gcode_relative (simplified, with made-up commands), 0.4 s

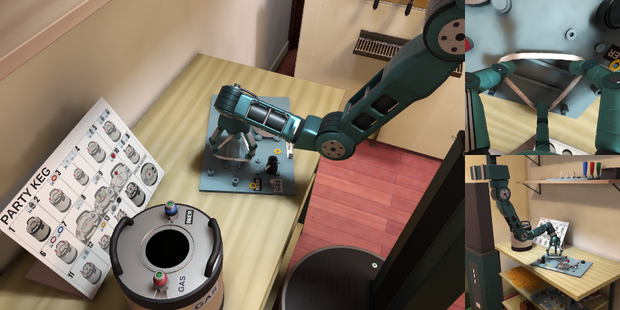R 478 -140 854, 0 0 -100, -1 100 0, 83, tips 0 -50 152, 43 25 153, -44 25 153. Base. Camera 321 665 1705, 14 -67 -73, -98 -20 0

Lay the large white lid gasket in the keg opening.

G91 G1 X0.0 Y0.0 Z6.2 A0.0 B0.0 C0.0 S87.3
M100 (index) 1.2 0.8 -0.2
M100 (middle) 1.1 0.2 -0.2
